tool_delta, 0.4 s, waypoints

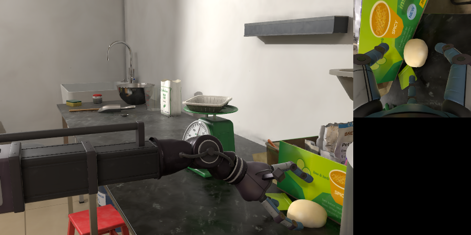R 258 348 735, 84 52 15, -51 85 -10, 107, tips 0 -62 147, 53 31 147, -53 31 147. Camera 397, 0 21 98, 100 0 0

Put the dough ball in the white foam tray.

R499488532497499500501t500500500i500500500m500500500
